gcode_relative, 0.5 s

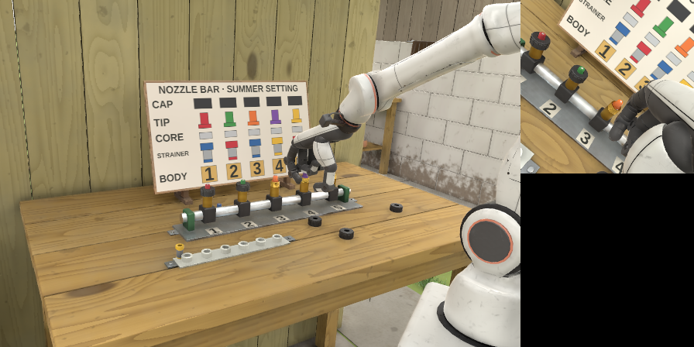R 504 -165 115, 3 -2 -100, 93 -36 3, 28, tips 23 32 155, 23 101 156, 9 62 105, -14 58 93, -30 56 85. Base. Camera 77 825 467, 48 -83 -29, -86 -51 5

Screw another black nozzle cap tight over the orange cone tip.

G91 G1 X-49.9 Y-15.0 Z-26.9 A0.3 B0.3 C13.8 S27.1
